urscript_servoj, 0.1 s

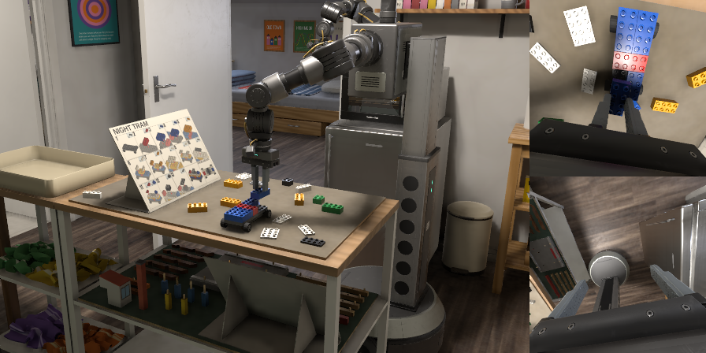R joints 118 35 -98 132 -80 22 -172, 404 -215 351, 0 0 -100, 0 -100 0, 110. L joints 85 104 -112 87 -63 3 -21, 196 732 112, 0 0 -100, 100 -7 0, 25. Torso joints 822. Base. Camera -608 2130 637, 47 -83 -29, -87 -49 0
servoj([2.0564, 0.6098, -1.7168, 2.3092, -1.4000, 0.3837, -3.0079]) # right
rq_move(0) # right
servoj([1.4913, 1.8089, -1.9590, 1.5098, -1.1069, 0.0503, -0.3631]) # left
rq_move(198) # left
set_torso([0.822])
set_base([0.000, 0.000, 0.0000])

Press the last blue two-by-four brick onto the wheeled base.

servoj([1.4890, 1.7962, -1.9819, 1.4541, -1.0842, 0.0778, -0.3117]) # left
rq_move(221) # left
set_base([0.000, 0.000, 0.0004])
